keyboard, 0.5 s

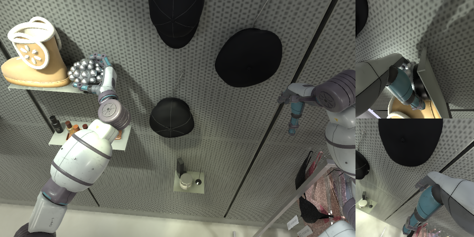R 397 595 548, 1 100 2, 8 -2 100, 119, tips 21 -14 152, 30 130 154, 6 130 155. L -331 556 711, -88 4 47, -43 32 -85, 101, tips 21 2 154, 29 -122 154, 6 -116 155. Camera 2473, 2 75 66, 100 -2 0

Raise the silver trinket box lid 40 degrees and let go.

L> r4 k1 x18 thumb 0 -2 0 index 0 2 -1 middle 0 2 0
